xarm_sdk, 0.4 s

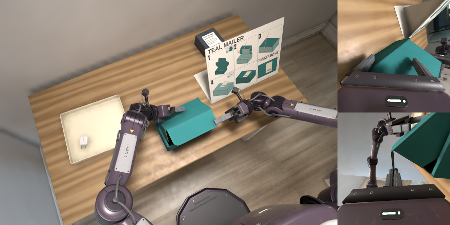R 479 -109 177, 0 100 0, 19 0 -98, 2. L 629 18 106, 1 -75 -67, -44 -60 67, 110. Base. Camera 296 206 1025, 34 -17 -93, -45 -90 0
right.set_servo_cartesian([479.3, -109.4, 177.4, -90.1, -10.9, 0.2])
right.set_gripper_position(15)
left.set_servo_cartesian([629.5, 18.4, 106.4, 134.9, -19.5, -18.0])
left.set_gripper_position(847)
base.move(0.0, 0.0, 0.0)

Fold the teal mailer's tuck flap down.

right.set_servo_cartesian([480.6, -109.2, 176.5, -90.0, -10.9, 0.2])
right.set_gripper_position(206)
left.set_servo_cartesian([628.4, 19.2, 104.6, 135.3, -19.5, -18.4])
